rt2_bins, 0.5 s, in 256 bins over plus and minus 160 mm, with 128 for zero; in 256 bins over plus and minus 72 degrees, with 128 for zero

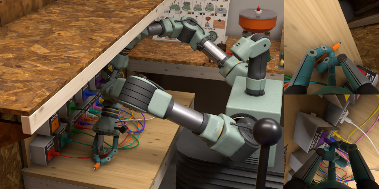R 625 -131 133, 47 -1 -89, -88 2 -47, 14, tips 0 28 100, 6 5 144, -8 6 144. L 493 274 16, 2 59 -81, 3 81 59, 13, tips 0 -28 100, 7 -3 143, -7 -4 144. Base. Camera -33 1433 846, 28 -86 -42, -95 -30 -1

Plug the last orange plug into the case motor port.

0 135 128 129 128 128 128 248 128 128 130 127 128 128 128 128 128 128 128 128 128 128 128 255 128 128 128 128 128 128 128 128 128 128 128 128
